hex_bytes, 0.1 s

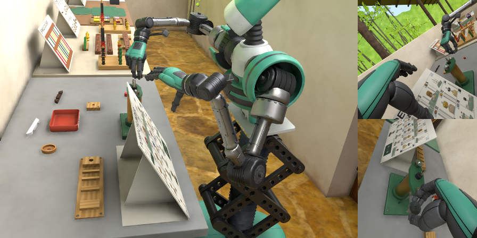R -135 520 1391, 0 100 -1, -22 -1 -97, 25, tips 15 26 124, 24 66 125, 6 65 125, -10 43 56, -22 42 51. L -16 419 979, -40 80 45, 53 60 -59, 96, tips 15 12 123, 21 -106 124, 4 -106 125, -13 -107 122, -28 -104 102. Base. Camera 1536, 3 46 89, 100 -7 0

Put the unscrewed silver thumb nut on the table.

80D74F8FA7FB7FC795E788008187FA8007F3801800800800800800800800800800800800800800800800000800800800800800800800800800800800800800800800800800800
